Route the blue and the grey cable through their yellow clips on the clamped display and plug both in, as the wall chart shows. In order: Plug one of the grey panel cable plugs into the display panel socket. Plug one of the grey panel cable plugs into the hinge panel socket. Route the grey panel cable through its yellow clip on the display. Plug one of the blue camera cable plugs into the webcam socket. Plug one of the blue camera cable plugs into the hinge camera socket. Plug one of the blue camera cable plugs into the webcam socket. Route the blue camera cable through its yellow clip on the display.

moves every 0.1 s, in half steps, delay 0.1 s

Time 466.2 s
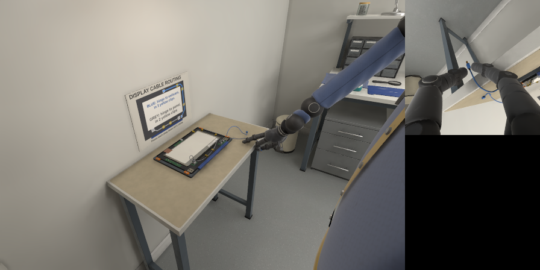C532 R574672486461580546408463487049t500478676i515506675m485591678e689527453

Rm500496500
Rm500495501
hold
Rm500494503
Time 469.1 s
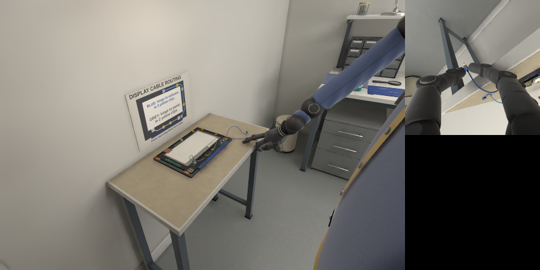C532 R574673486461580546408463487051t500474676i515500670m485593676e689527453

Rm500492505
Rm500491505
Rm500490505
Rm500489505
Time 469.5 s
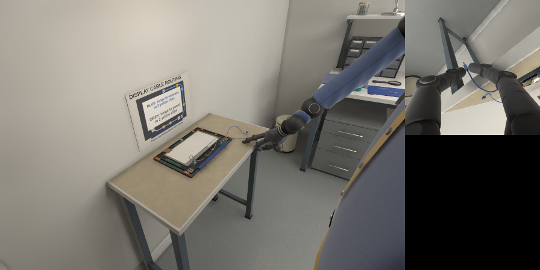C532 R574672485461580546408462487050t500474676i515500670m485592678e689527453

Rm500488504
Rm500491503
Rm500496500
Rm500498499
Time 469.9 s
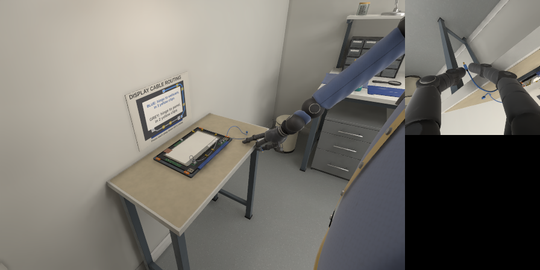C532 R574672485461579546408462487050t500474676i515500670m485591678e690527453

Rm500499499
Rm500496500
Rm500493503
Rm500490505
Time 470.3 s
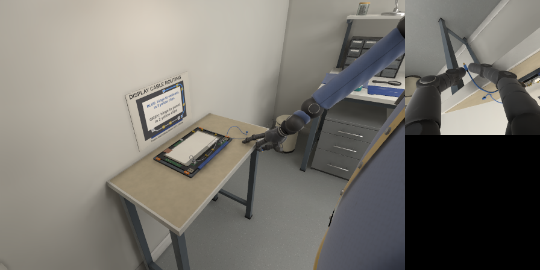C532 R574673486461580546408463487051t500474676i515500670m485593676e689527453

R500496496m500492505
R501494492m500491505
R501494492m500491505
Rm500490504
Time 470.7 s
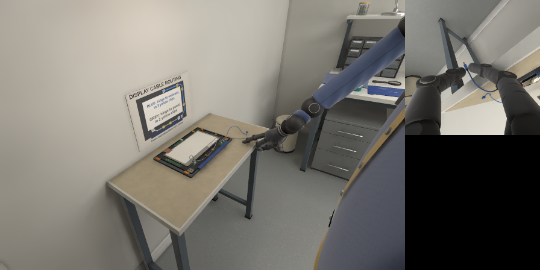C532 R574672485461580546408463487049t500474676i515500670m485591678e690527453

hold
Rm500492502
Rm500497500
Rm500501498
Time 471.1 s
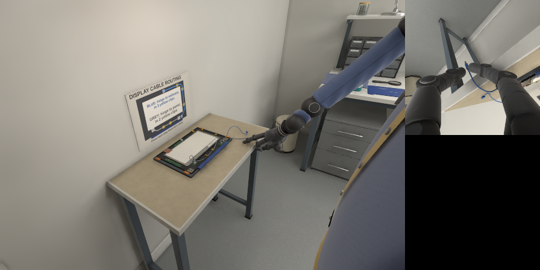C532 R574672485461580546408463487049t500474676i515500670m485589679e690527453

Rm500502497
hold
Rm500501499
Rm500499502
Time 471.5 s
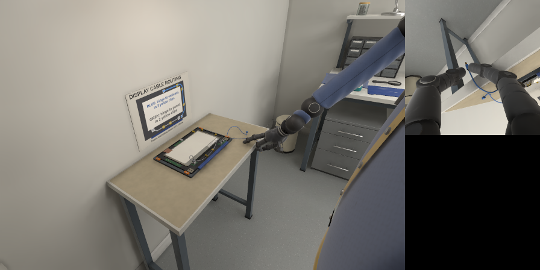C532 R575672485462580546408464487050t500474676i515500670m485592676e690527453

Rm500492505
Ri500506505m500512495
Rm500518490
Rm500515491
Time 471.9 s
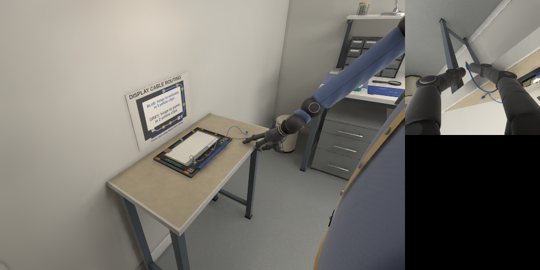C532 R574672485462580546408464487056t500474676i515504674m485599674e690527453

Rm500510493
Rm500500501
Rm500498502
Rm500496503
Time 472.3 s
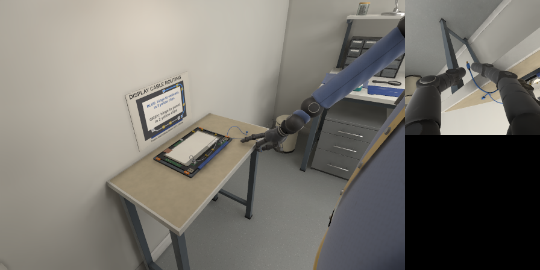C532 R574672485462580546408464487061t500474676i515506675m485608669e690527453

Rm500496502
hold
Rm500499501
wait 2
R501500498
R500500500
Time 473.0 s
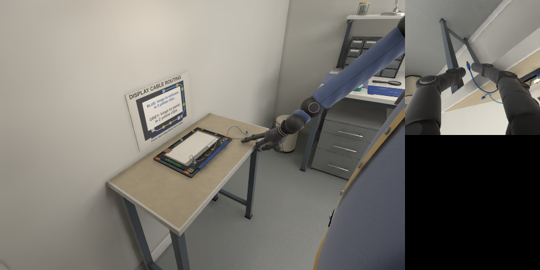C532 R574672485462580546408464487059t500474676i515506675m485604672e689527453

hold
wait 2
Rt500504500
hold
hold
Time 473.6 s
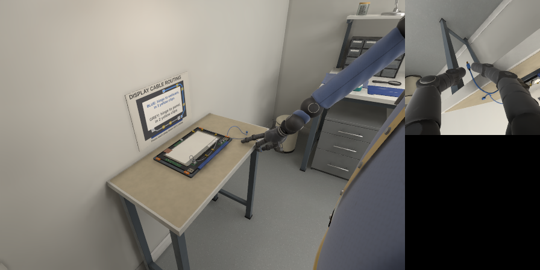C532 R574673485462580546408464487058t500474676i515506675m485604672e689527453

hold
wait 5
R501498498
hold
hold
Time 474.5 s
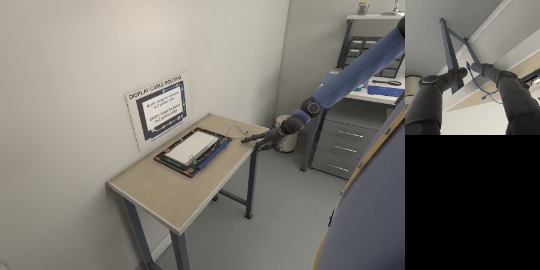C532 R574673485462580546408464487055t500478676i515506675m485604672e689527453

R499498497
hold
hold
hold
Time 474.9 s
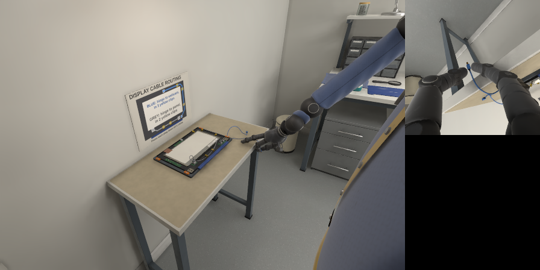C532 R574673485462580546408464487055t500478676i515506675m485603672e689527454

Ri500494495
hold
hold
hold
hold
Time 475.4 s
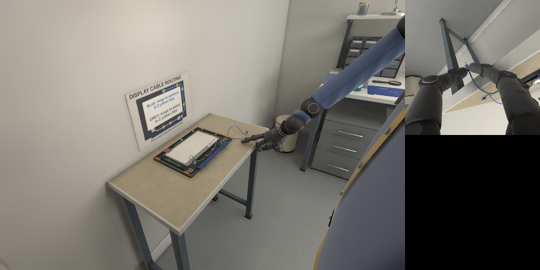C532 R574673485462580546408464487052t500478676i515501671m485603672e689527454

hold
hold
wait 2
Rt500506500
hold
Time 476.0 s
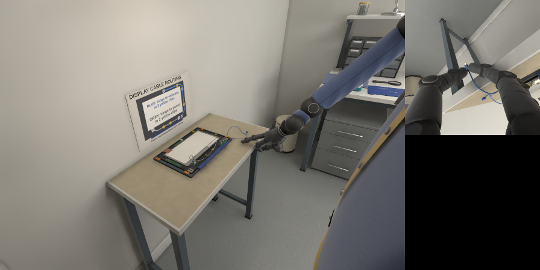C532 R574673485462580546408464487052t500478676i515500671m485603672e689527454

Rt500507500
Rt500509500i500498500
Rt500511499
Rt500511498i500495499
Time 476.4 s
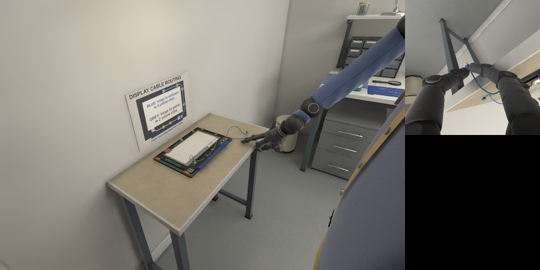C532 R574673485462580546408464487048t500483677i515502671m485603672e689527454

Rt500510496i500492496
Rt500507495i500489494
Rt500504493i500486491
hold
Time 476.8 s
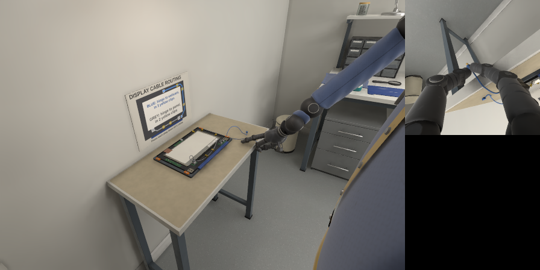C532 R574673485462580546408464487045t500486677i515503672m485603672e689527454

hold
hold
Rt500497500i500508506
Rt500496500i500510506
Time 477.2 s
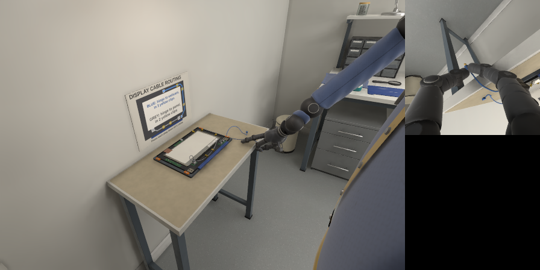C532 R574673485462580546408464487047t500482674i515499669m485603672e689527454

Rt500496500i500512507
Rt500498500i500510505
Rt500500501i500501501
Ri500496499
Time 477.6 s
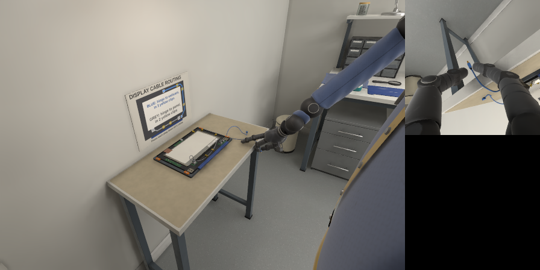C532 R574673485462580546408464487056t500478675i515510676m485603672e689527454

Ri500491497
Rt500500501i500494498
Ri500498499
Rt500499501i500502500
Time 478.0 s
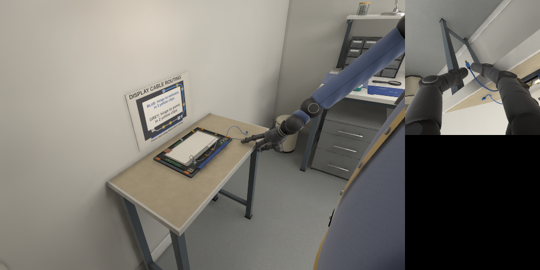C532 R574673485462580546408464487053t500479676i515504675m485603672e689527454

hold
hold
hold
hold
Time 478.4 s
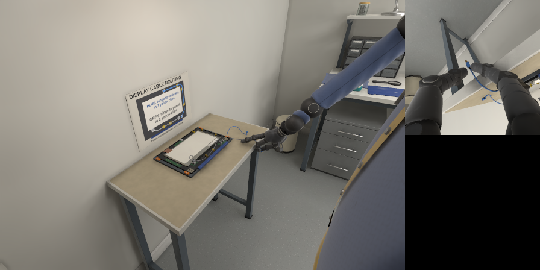C532 R574673485462580546408464487054t500478676i515506675m485603672e689527454

Ri500503502
hold
Ri500502502
hold
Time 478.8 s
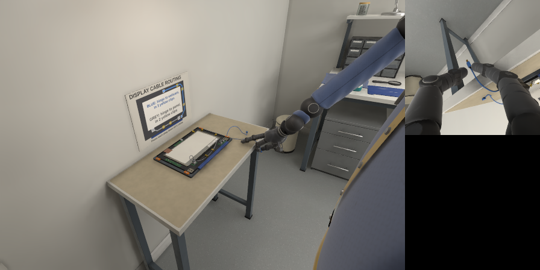C532 R574673485462580546408464487055t500478676i515508676m485603672e689527454

hold
hold
hold
hold
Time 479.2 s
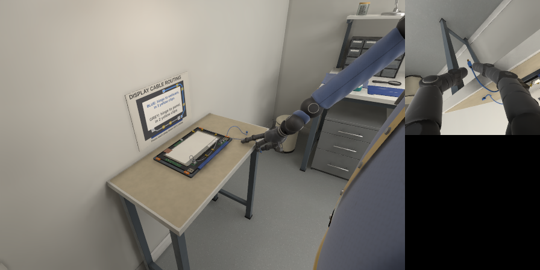C532 R574673485462580546408464487056t500478676i515508677m485603672e689527454

hold
R500496494e494496504
R499496491
R497496492
R498500493
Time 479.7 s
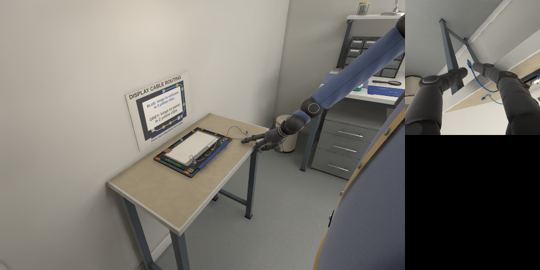C532 R574673484462580546408464487056t500478676i515508677m485603672e688526454

R498502495
R500504496
R500504496
hold
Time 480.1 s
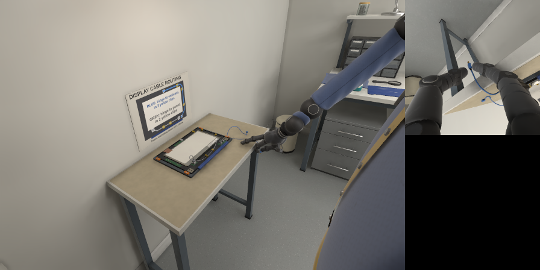C532 R574674484462580546408464487056t500478676i515508677m485604672e688527454

hold
Rm500499501
hold
Rm500498502
Rm500497502
hold
Rm500498500
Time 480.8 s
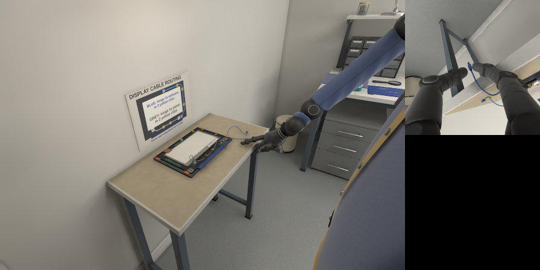C532 R574674483462580546408464487056t500478676i515508677m485604673e688527455

R500498500m500502498
R499498504m500504496
Rm500502498
Rm500500499
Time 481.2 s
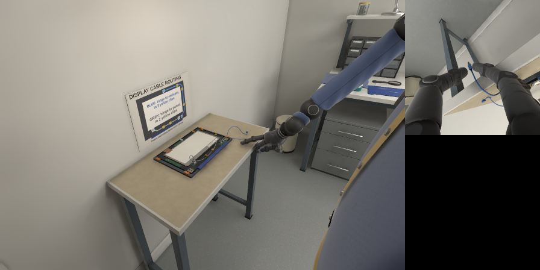C532 R574674484462580546408464487057t500478676i515508677m485605670e687527455

Rm500498502
hold
hold
Ri500492494
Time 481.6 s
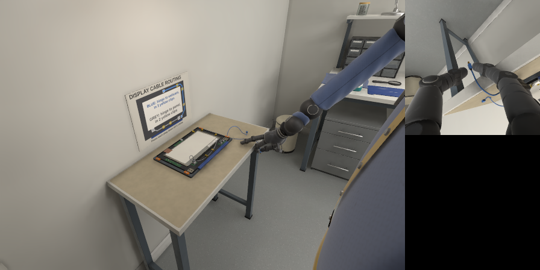C532 R574674484462580546408464487056t500478677i515508677m485605671e687527455

Rm500498502
Rm500497502
Ri500497498m500496503
Rm500495502
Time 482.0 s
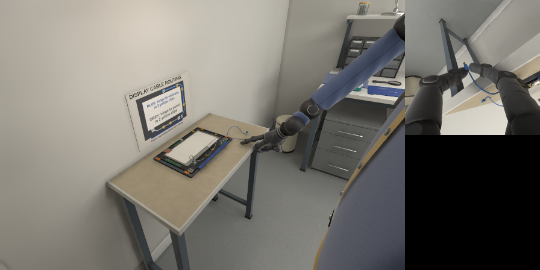C532 R574674484462580546408464487052t500478677i515501671m485604672e687527455

hold
Rm500499499
Rm500499499
hold
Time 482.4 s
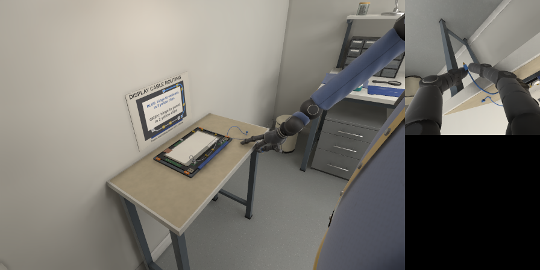C532 R574674484462580546408464487051t500478677i515500671m485603672e687527455

Rm500499501
Rm500499502
Rm500493505
Ri500496496m500492506
Rm500493505
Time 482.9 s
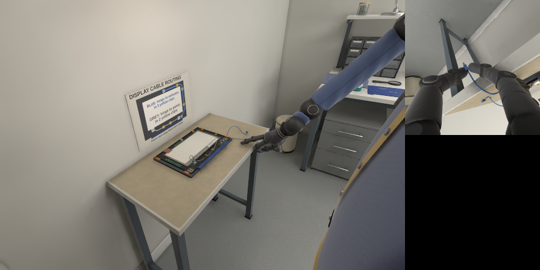C532 R574674484462580546408464487051t500478676i515500671m485603672e687527455

hold
Rm500496502
Rm500506496
Rm500508494
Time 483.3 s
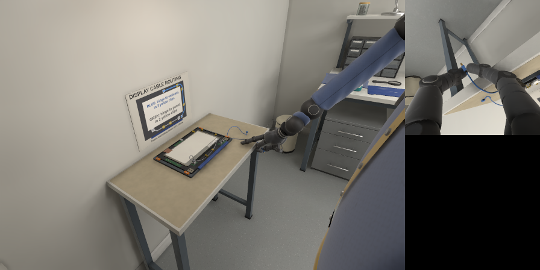C532 R574674484461580546408463487049t500478677i515497667m485602674e688527454

Rm500508494
Rm500506495
Rm500498501
Rm500495503
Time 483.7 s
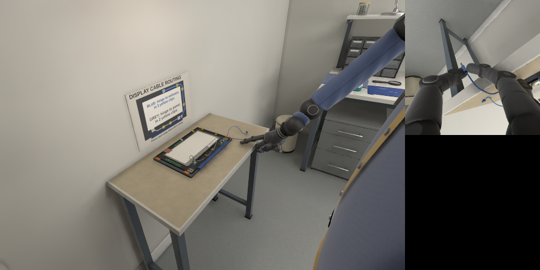C532 R574674484462580546408464487053t500478676i515497667m485609668e687527455

Rm500494504
hold
hold
Rt500492500m500498501
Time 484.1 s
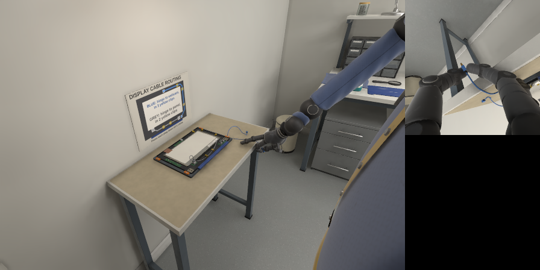C532 R574674484462580546408464487050t500478676i515497667m485605671e687527455

Rm500497502
Rm500496503
Rm500495503
Rm500495503
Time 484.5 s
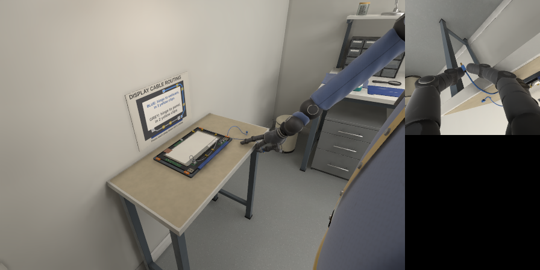C532 R574674484462580546408464487057t500471677i515497667m485604672e687527455

Rm500494502
Rm500497501
Rm500499500
Rm500499500
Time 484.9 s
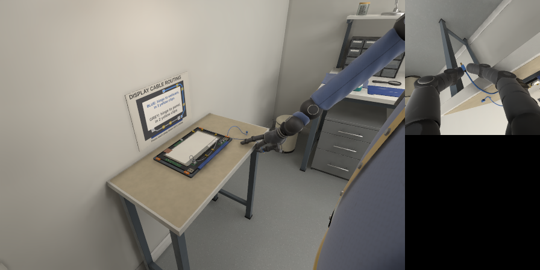C532 R574674484462580546408464487057t500470677i515497667m485602672e687527455

Rm500499500
hold
Rm500499501
Rm500499502
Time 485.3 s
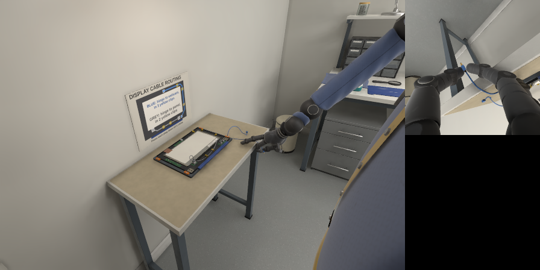C532 R574674484462580546408464487057t500470676i515497667m485603671e687527455

R497498497m500497503
R495498496
R494498498
R494500498m500497502
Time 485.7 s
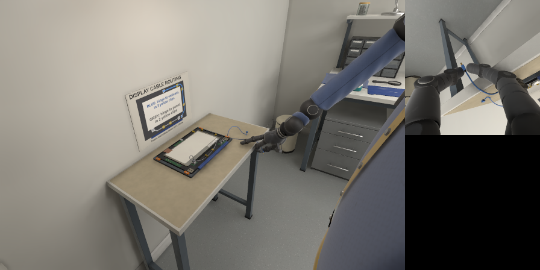C532 R573674484462580546408463487057t500470676i515497667m485603673e687527455

Rm500498500
Rm500503497
Rm500507494
Rm500504496
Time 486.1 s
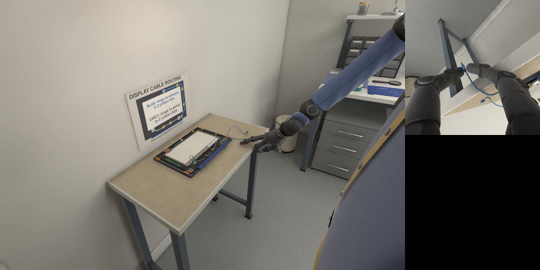C532 R573675484462580546408463487058t500470677i515497667m485604671e687528455

Rm500501498
Rm500497502
Rm500496503
Rm500497503
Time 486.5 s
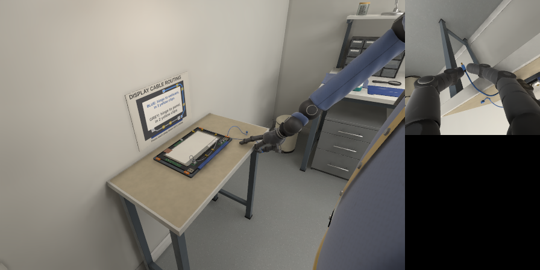C532 R573675484462580546408464487058t500470676i515497667m485606670e686528455

R500496496m500497503
R500494494m500495504
R503494493m500493505
R503494493
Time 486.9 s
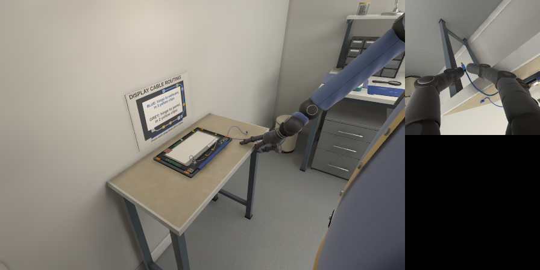C532 R573674484462580546408464487058t500470676i515497667m485604672e686528455

R502496494m500494504
Rm500495502
Rm500499500
Rm500507495
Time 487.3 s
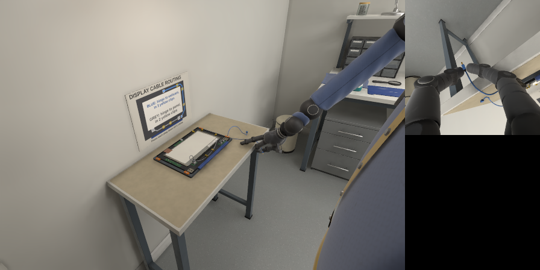C532 R573674483462580546408464487057t500470677i515497667m485602673e687527455

Rm500508494
Rt500506500i500508506m500508493
Rm500500499
Ri500508506m500496503
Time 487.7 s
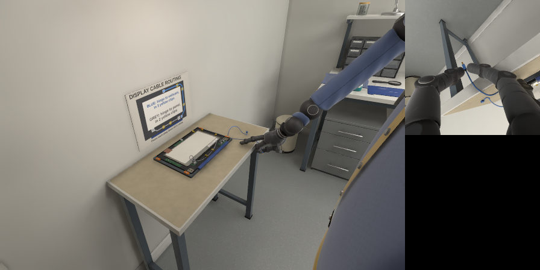C532 R573674483462580546408464487059t500473677i515500670m485609668e687527455

Ri500504504
Rm500496503
hold
hold
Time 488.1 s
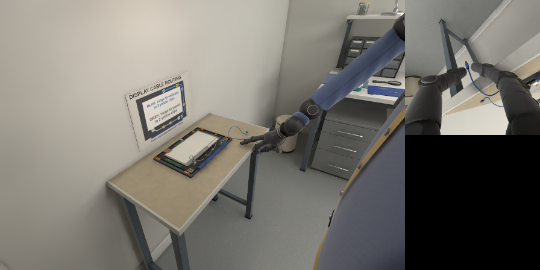C532 R573674483462580546408464487057t500476677i515506675m485604671e687527455

hold
hold
hold
hold
